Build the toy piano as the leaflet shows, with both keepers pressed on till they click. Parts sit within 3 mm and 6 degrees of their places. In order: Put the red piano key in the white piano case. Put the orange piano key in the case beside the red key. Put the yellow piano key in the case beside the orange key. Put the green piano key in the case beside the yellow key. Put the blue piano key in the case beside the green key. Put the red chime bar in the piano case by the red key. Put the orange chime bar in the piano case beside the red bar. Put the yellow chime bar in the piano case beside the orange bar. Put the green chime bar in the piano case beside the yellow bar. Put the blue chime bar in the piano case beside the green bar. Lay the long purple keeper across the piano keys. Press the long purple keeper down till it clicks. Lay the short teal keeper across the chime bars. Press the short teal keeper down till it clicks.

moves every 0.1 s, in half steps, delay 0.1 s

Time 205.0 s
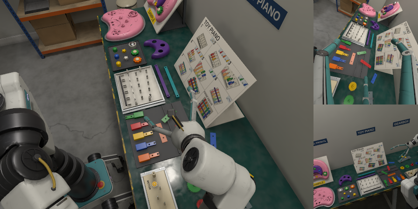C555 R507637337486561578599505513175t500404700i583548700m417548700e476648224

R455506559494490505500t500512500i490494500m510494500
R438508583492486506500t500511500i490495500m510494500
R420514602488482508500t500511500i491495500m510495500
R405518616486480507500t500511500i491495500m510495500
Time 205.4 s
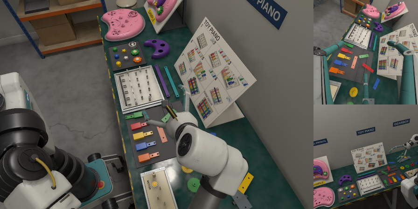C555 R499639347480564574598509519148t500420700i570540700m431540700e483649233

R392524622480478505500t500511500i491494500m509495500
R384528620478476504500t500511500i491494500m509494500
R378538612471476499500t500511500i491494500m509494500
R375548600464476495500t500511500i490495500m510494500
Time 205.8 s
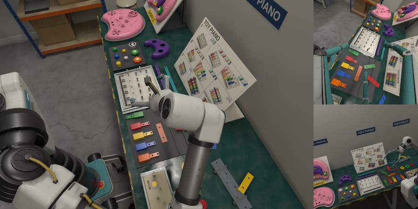C555 R482644365469571564595514529118t500435700i558533700m443533700e494650253

R372566581454478487500t500511500i490495500m510495500
R377582559446482479500t500511500i490495500m510494500
R400602523433490468500t500511500i490494500m510494500e544430625
R431616486427496455500t500512500i490494500m510494500e542396597
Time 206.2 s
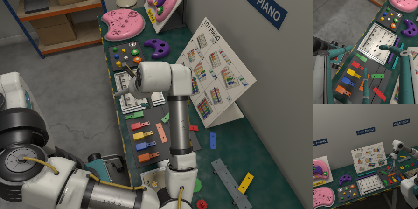C555 R464657374471587539592515535089t500450700i545526700m456525700e502646276

R471622454427504450500t500512500i490494500m510494500e536372561
R499620438436508451500t500512500i490494500m510494500e526378536
R513614443453508463500t500512500i489494500m511494500e514424515
R512604461471506476500t500506500i489494500m510494500e504474505
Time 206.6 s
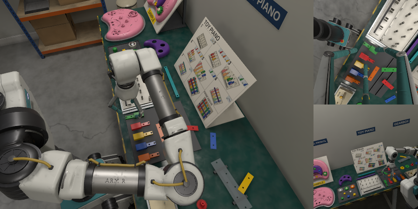C555 R463676365495600507596503529058t500466700i532518700m469518700e507628285

R508586479t500506500i495497500m505497500
R502566490t500502499
R498542496t500510498i491495497m509495497
Rt500501500i498499500m502499500
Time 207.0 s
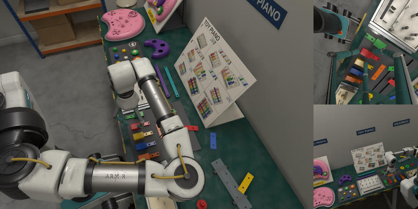C555 R464688362500600500596500528042t500473699i524514699m476513699e506629285

hold
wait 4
R496496502
hold
hold
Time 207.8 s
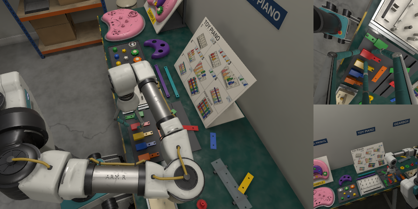C555 R464690362500600500596500528042t500472700i524514700m477513700e506630285

R496508500
R496520497499502498500
R496530497
R497530499
R497522499
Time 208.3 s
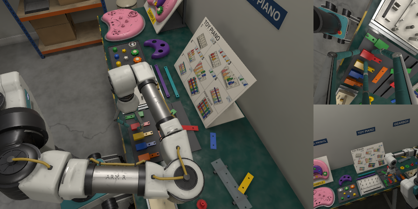C555 R464692361500600500596500527042t500472700i524514700m477513700e506632285

R498512501500500500500
hold
Rt500503500i497498500m503498500
Rt500505500i495497500m505497500
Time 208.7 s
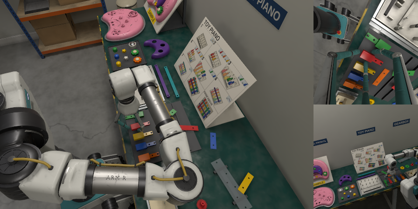C555 R464695361500600500596500527042t500472700i524514700m477513700e506633284

Rt500505500m505497500
Rt500505500i495497500m505497500
Rt500501499i498499499m502499499
Rt500505498i493496497m507496497
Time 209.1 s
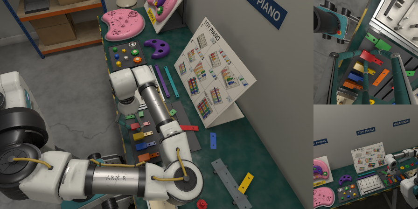C555 R464695361500600500596500527031t500478700i519511700m481511700e506633284

Ri492495497m508496497
Rt500505499
Ri493497498
hold
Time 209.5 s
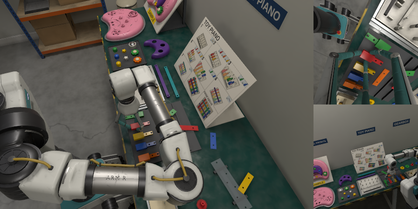C555 R464695361500600500596500527030t500479699i519510699m482510699e506633284

hold
R497482499
R496464502
R493438517
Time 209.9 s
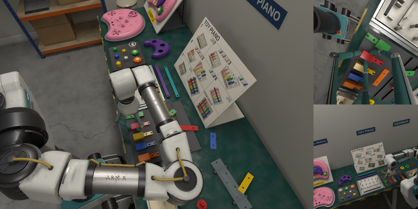C555 R464694361500600500596500527030t500479699i519511699m482510699e506632284

R487424537e508444545
R474434575e507436583
R462454611e497444619
R453478638
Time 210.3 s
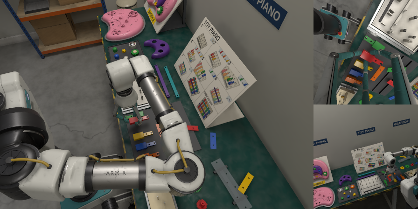C555 R462684367500600500596500527030t500479699i519511699m482510699e507624295

R449490653
R446496657
R447498658
R447498658
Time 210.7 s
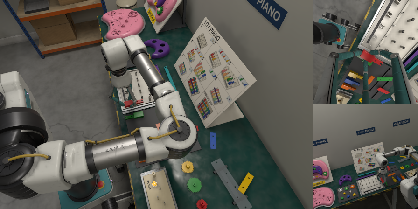C555 R455683390500600499596500527030t500479699i519511699m482510699e502621320

R447498658
R447498658
R448498656
R451502643
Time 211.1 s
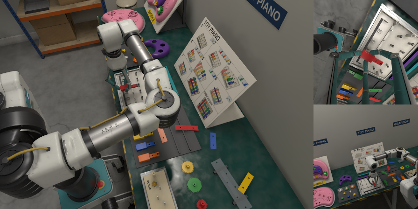C555 R447682414500600499596501527030t500479699i519511699m482510699e491620341

R457510627
R467520593
R478528561
R486524531
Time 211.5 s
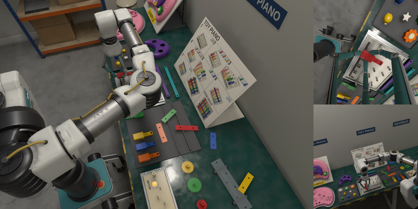C555 R441684433500600499596500527030t500479699i519511699m482510699e480619354

hold
R497504504
R498500501502500499500
hold
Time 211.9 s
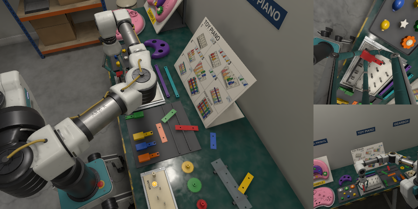C555 R440687436500600500596500527030t500479699i519511699m482510699e479620356

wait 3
R499498498
hold
R498498496
hold
R499498498
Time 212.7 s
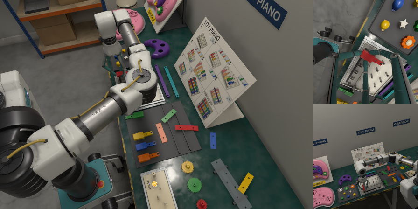C555 R440687435500600500596500527030t500479699i519511699m482510699e479620355

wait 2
R499500498502498499500
R499502498504496500500
R499506498
R499508498
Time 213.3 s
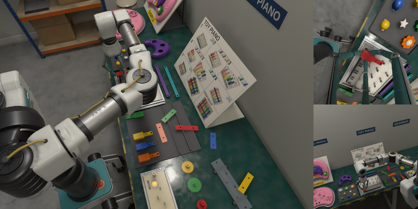C555 R441687435500600501596499528030t500479699i519511699m482510699e480620354

R499512498
R499514498i492497498m508497498
R499518498
R497518499
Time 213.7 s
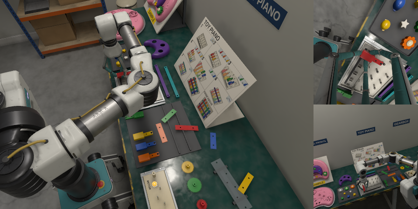C555 R441689435500600502596499529030t500479699i519511699m482510699e480622354

R497514499
hold
R498502501
hold
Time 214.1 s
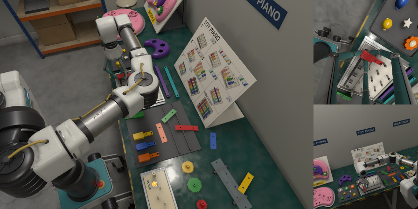C555 R441692435500600502596499529030t500479699i519511699m482510699e480623354

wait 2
Rt500503499i494498498m506497498
Rt500501500i498499500m502499500
Rt500499500i501500500m499500500
Ri501501500m499501500
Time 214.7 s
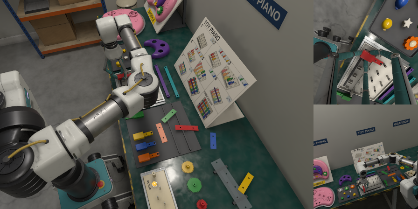C555 R441692435500600502596499529031t500478699i520511700m481511700e480623354

Rt500498500i501501500m499501500
Rm499501500
R497496499t500499500
R497480499
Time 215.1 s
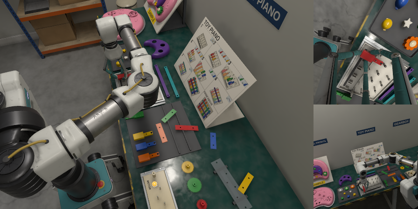C555 R441692435500600502596499529034t500476699i520512700m480512700e480623354

R500464491t500498500i503501500m497502500
R509456463t500496500i503502500
R520462426m497502500
R534474386i501501500
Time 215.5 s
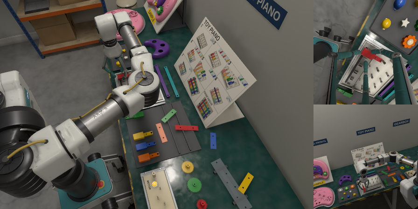C555 R442687431500600502596499529041t500473699i523514700m477514700e483620351

R543486358i501500500e583510387
R547496340
R547500334498502501500
R548502333
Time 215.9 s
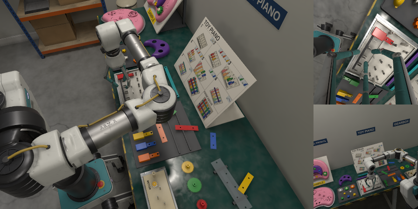C555 R449685409500600503596499529043t500472699i524514700m476514700e496622332

R548502331496502500500
R549502333
R547502334
R548502335
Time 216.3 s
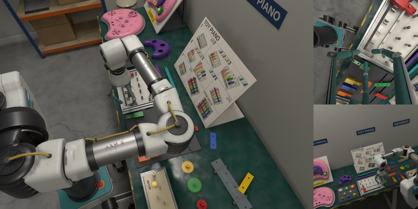C555 R457686384500600502596499528043t500472699i524514700m476514700e505623308

R545502334
R547502334496500500500
R547502334
R548502335
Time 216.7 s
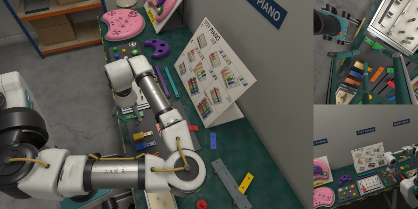C555 R465686358500600502596499528043t500472699i524514700m476514700e507623280

R546502336
R542502347
R537502360
R529508393
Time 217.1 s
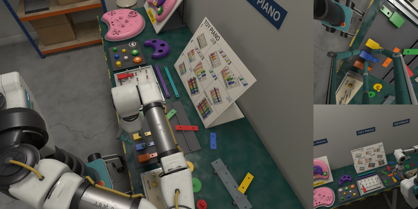C555 R472687334500600501596499528043t500472699i524514700m476514700e500623250

R519514424
R511512457
R504508480
hold
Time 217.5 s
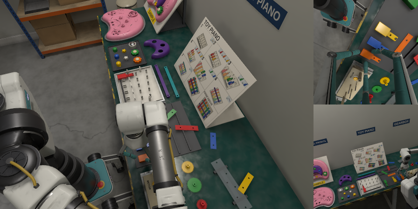C555 R475689324500600501596500528043t500472699i524514700m476514700e494623238

hold
R498498501498502501500
hold
hold
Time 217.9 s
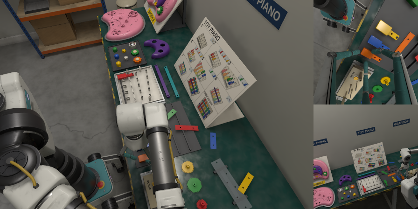C555 R475689324500600500596500527043t500472699i524514700m476514700e494623238

R496510502
R496524502
R496532502
R497532504e495504489
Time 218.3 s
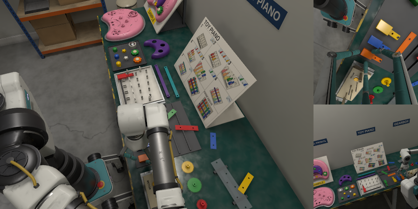C555 R475692324500600500596500527043t500472699i524514700m476514700e494624238

Re495504494
R498510501
hold
Rt500502501i497499500m503498500
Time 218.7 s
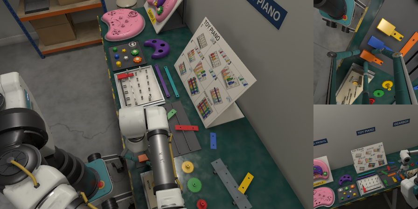C555 R475695324500600500596500527043t500472699i524514700m476514700e494624238

Rt500507501i495498500m505497500
Rt500504500i495497500
Rt500506500i496497500m505497500
Rt500502500i499499500m501499500
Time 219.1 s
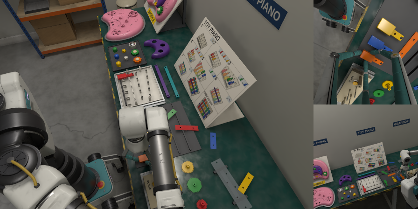C555 R475695324500600500596500527031t500479700i520511700m481511700e494624238

Rt500506499i494497498m506497498
Rt500506498i492496497m508496497
Rt500507498i491495497m509495497
Rt500505499
Rt500504499
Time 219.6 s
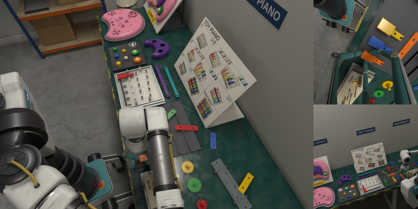C555 R475695324500600500596500527027t500482699i518510699m482510699e494624238

Ri491497498m509497498
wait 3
R496498502
R497498504
hold
R497498504
Ri491498498m509498498
hold
hold
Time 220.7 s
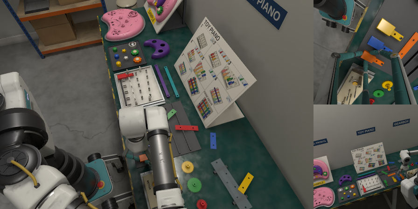C555 R475695324500600500596500527027t500482699i518511699m482511699e494625238

R496482502
R495464504
R491438518
R486424540
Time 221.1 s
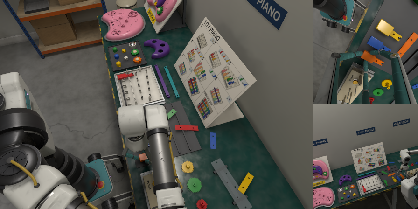C555 R474691325500600500596500527027t500483699i518511699m482511700e494623239

R474434579e548478597
R464456615e561486642
R454476644t500502500m510498498
R448488656
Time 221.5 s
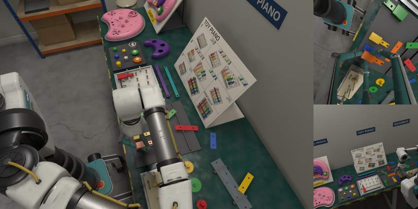C555 R470683339500600500596500527027t500482699i518511699m482511700e503621258

R446494661
R446496661t500502499i491498498
R446498661
R446498661
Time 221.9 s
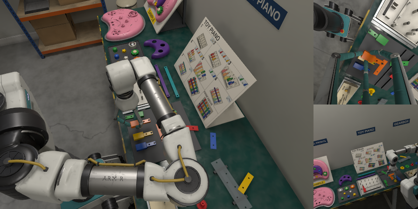C555 R463682363500600499596501527028t500483699i519511700m482511700e507621289

R446500661m509497497
R446498661
R446498661
R446498661
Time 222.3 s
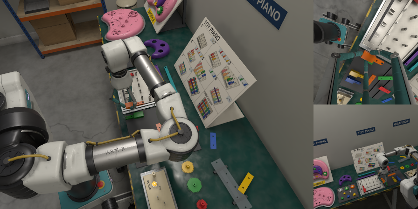C555 R455682388500600499596501527028t500482699i519511700m482511700e503621315

R446498661
R448500660
R450504650
R455510633
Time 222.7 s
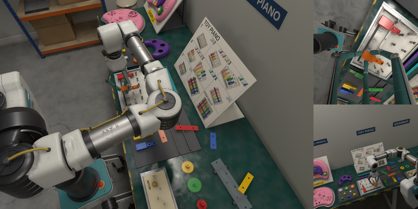C555 R448683412499600499596501527028t500482699i519511700m482511699e493620337

R464520597
R477526562
R487522533
Ri490498497
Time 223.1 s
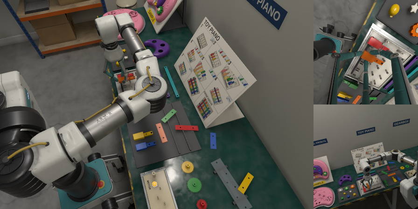C555 R443686425500600499596501527028t500482699i519511700m482511699e486621348

hold
R498502501502500499500
hold
hold
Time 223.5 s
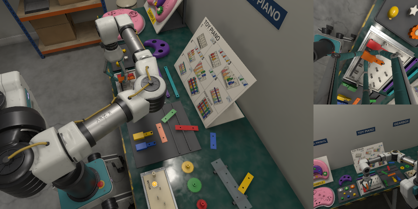C555 R443687426500600500596500527027t500482699i518511699m482511700e486621348

R499498498
hold
R496498497501500497500
R494500496502500495500
R493504495504500494500
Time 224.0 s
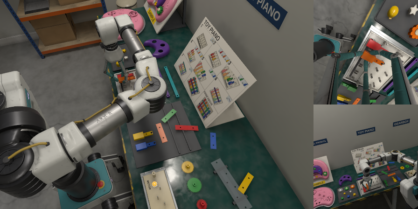C555 R443687425500600500596500527027t500482699i518511699m482511700e486621348

R494506496
R496508497
R497512499t500501500
R498516501
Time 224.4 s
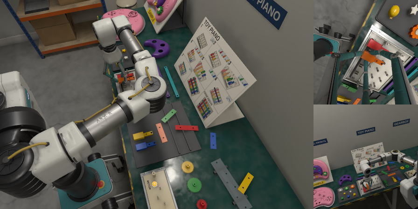C555 R443688425503600502596497527027t500482699i518511699m482511700e487621347

R496520502
R498518501
hold
hold
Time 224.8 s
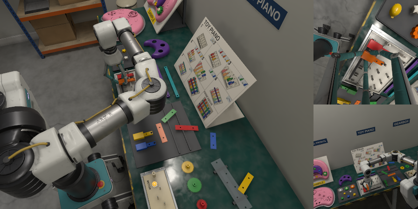C555 R443691425503600502596497527028t500482699i518511699m482511700e486622347

hold
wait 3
R497498499
hold
hold
